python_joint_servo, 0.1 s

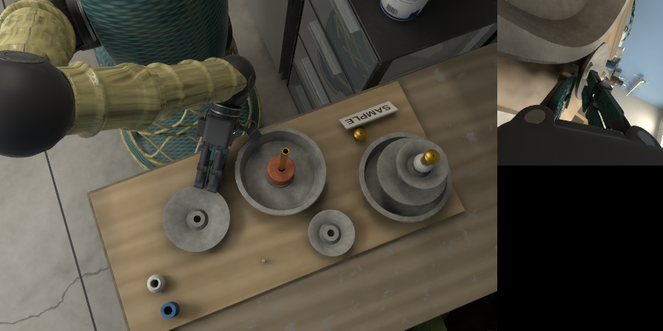R joints 137 -2 62 141 90 94 76, 465 -7 850, 68 -51 -53, 43 -32 85, 19. Torso joints 427. Camera 707 4 1800, -25 8 -97, 33 94 0
arm.servo_j([2.388, -0.031, 1.079, 2.453, 1.565, 1.648, 1.329])
arm.gripper.move(0.019)
torso.move(0.427)

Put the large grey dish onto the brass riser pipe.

arm.servo_j([2.379, -0.024, 1.056, 2.454, 1.539, 1.640, 1.326])
